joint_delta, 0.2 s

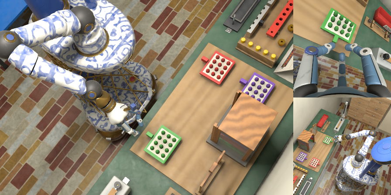R joints 103 53 74 135 63 -20 -30, 468 -216 922, 68 -1 -73, -1 -100 0, 26, tips 0 -28 147, 15 9 147, -15 9 147. Torso joints 529. Base. Camera 855 -412 2305, -29 22 -93, 80 58 -11

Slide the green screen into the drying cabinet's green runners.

R458568483488433443534499i500500500m500500500 B500500500
